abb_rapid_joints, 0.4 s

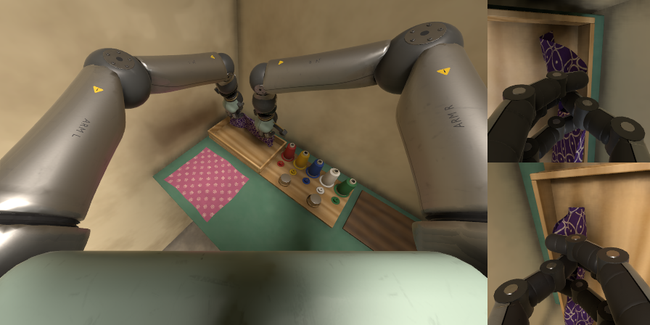R joints 104 12 -118 85 -70 -6 26, 641 -106 933, 34 -18 -92, -67 65 -37, 0, tips 0 -1 143, 23 -11 142, 0 12 150, -23 -10 141. L joints 98 4 -122 54 -48 9 -75, 770 33 931, 40 -13 -91, 64 -67 38, 0, tips 0 2 143, 23 8 142, 0 -12 150, -23 9 142. Torso joints 739. Base. Head 0 56. Camera 125 0 1456, 56 0 -83, 0 -100 0
T_ROB_R: MoveAbsJ [104.2,11.7,-118.4,85.1,-70.2,-6.3,26.0], vmax, fine, tool0;
T_ROB_R: g_MoveTo 0.0;
T_ROB_R: Set_thumb [0.0,-1.2,142.9];
T_ROB_R: Set_index [23.0,-10.8,141.6];
T_ROB_R: Set_middle [0.0,12.1,149.7];
T_ROB_R: Set_ring [-23.0,-10.4,141.3];
T_ROB_L: MoveAbsJ [98.2,3.5,-122.0,53.9,-47.9,8.9,-74.9], vmax, fine, tool0;
T_ROB_L: g_MoveTo 0.0;
T_ROB_L: Set_thumb [0.0,2.4,143.2];
T_ROB_L: Set_index [23.0,7.5,141.6];
T_ROB_L: Set_middle [0.0,-12.2,149.9];
T_ROB_L: Set_ring [-23.0,8.6,142.2];
Set_torso [739.3];
Set_base [0.0,0.0,0.0];
Set_head [0.0,56.0];

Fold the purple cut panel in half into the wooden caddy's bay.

T_ROB_R: MoveAbsJ [102.5,11.5,-119.1,84.4,-69.0,-7.6,25.7], vmax, fine, tool0;
T_ROB_R: Set_thumb [0.0,14.4,133.3];
T_ROB_R: Set_index [23.0,-10.9,141.6];
T_ROB_R: Set_middle [0.0,-8.7,140.9];
T_ROB_R: Set_ring [-23.0,-11.4,140.5];
T_ROB_L: MoveAbsJ [96.5,2.9,-122.4,52.5,-46.9,8.5,-75.3], vmax, fine, tool0;
T_ROB_L: g_MoveTo 0.4;
T_ROB_L: Set_thumb [0.0,-14.8,132.6];
T_ROB_L: Set_index [23.0,8.1,141.7];
T_ROB_L: Set_middle [0.0,9.2,141.2];
T_ROB_L: Set_ring [-23.0,11.4,140.8];
Set_base [0.0,0.1,0.0];
